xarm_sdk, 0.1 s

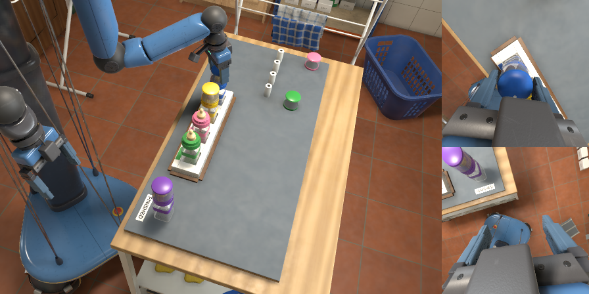R 375 -54 1110, 28 16 -95, 48 -88 0, 94. L 224 548 1010, 2 15 -99, 99 -16 0, 62. Base. Camera 985 -130 1950, -44 42 -80, 62 79 7
right.set_servo_cartesian([375.1, -54.2, 1110.0, -179.9, -18.9, 28.5])
right.set_gripper_position(850)
left.set_servo_cartesian([224.5, 547.6, 1010.5, -179.9, -9.0, 80.8])
left.set_gripper_position(557)
base.move(0.0, 0.0, 0.0)

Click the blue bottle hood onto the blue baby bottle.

right.set_servo_cartesian([374.9, -54.4, 1109.9, -179.9, -18.9, 28.5])
left.set_servo_cartesian([224.3, 547.5, 1010.6, -179.6, -8.7, 80.7])
left.set_gripper_position(632)
base.move(-0.1, 0.1, 0.0)
